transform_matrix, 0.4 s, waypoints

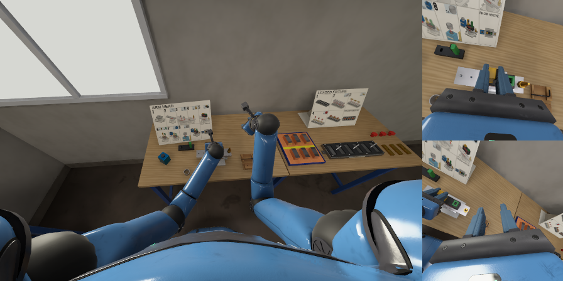R 578 -217 388, 71 -1 -71, 49 -71 50, 35. L 608 -48 185, 71 0 -70, 1 -100 0, 19. Base. Camera 102 -5 893, 60 -4 -80, -7 -100 0
right matrix: 0.504 0.495 0.708 0.578 0.704 -0.710 -0.005 -0.217 0.500 0.501 -0.706 0.388; gripper: 0.035
left matrix: 0.704 0.010 0.710 0.608 0.009 -1.000 0.005 -0.048 0.710 0.003 -0.705 0.185; gripper: 0.019
base: 0.000 0.000 0.000

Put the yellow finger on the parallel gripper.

right matrix: 0.505 0.495 0.707 0.579 0.704 -0.710 -0.005 -0.217 0.500 0.501 -0.707 0.388
left matrix: 0.707 0.009 0.707 0.609 0.009 -1.000 0.004 -0.047 0.707 0.004 -0.707 0.171; gripper: 0.008
